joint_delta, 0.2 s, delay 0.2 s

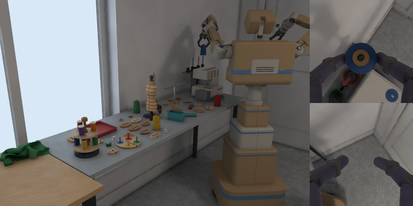R joints 150 54 -111 107 -71 12 -138, 484 -325 480, 68 18 -71, 25 -97 0, 37, tips 0 -27 146, 0 26 146. L joints 126 6 -131 33 -66 39 -152, 638 257 430, 51 -7 -85, -13 -99 0, 38, tips 0 28 145, 0 -27 146. Torso joints 483. Base. Camera -2035 889 721, 95 -6 -30, -7 -100 0

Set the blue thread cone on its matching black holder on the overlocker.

R499500500499500500499501t500500500i500500500 L480556582598502388523485t500478493i500532487 B500500500
